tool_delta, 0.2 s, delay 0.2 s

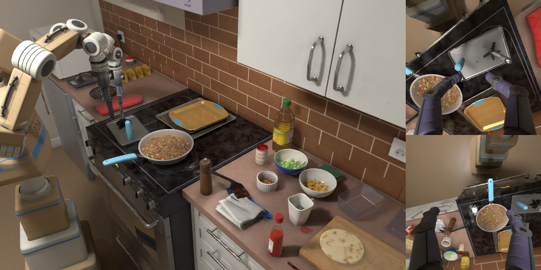R -369 622 1136, 0 100 0, -41 0 91, 126, tips 0 -74 146, 0 74 147. L -433 811 1559, 0 100 1, -14 -1 99, 45, tips 0 31 146, 0 -30 146. Base. Camera 1946, -2 56 83, 100 3 0

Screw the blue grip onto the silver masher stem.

R500500500 L490468521501500392501t500501500i500499500 B500500500
